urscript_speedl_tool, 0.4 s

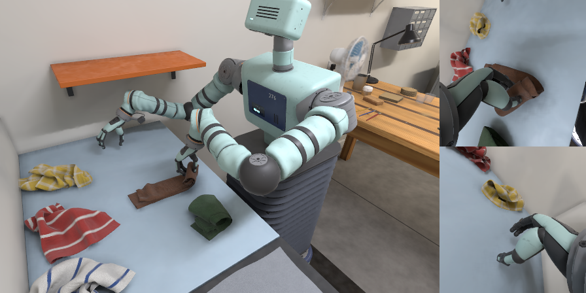R -412 573 897, -11 99 -8, -82 -14 -56, 53, tips 12 7 104, 18 72 105, 3 72 105. L -79 559 721, 30 95 3, 95 -30 8, 8, tips 13 -30 103, 18 -51 104, 3 -52 104. Base. Camera 1414, 2 53 85, 100 -3 0

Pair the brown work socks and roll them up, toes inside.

speedl(in_tool([0.000, 0.000, 0.000, 0.00, 0.00, 0.00]), a=5) # right
rq_move(88) # right
set_thumb([0.000, 0.000, 0.000]) # right
set_index([0.000, 0.000, 0.000]) # right
set_middle([0.000, 0.000, 0.000]) # right
speedl(in_tool([-0.002, -0.036, -0.015, -0.51, 0.12, -0.25]), a=5) # left
rq_move(254) # left
set_thumb([0.000, 0.000, 0.000]) # left
set_index([0.000, 0.000, 0.000]) # left
set_middle([0.000, 0.000, 0.000]) # left
set_base([0.000, 0.000, 0.000])
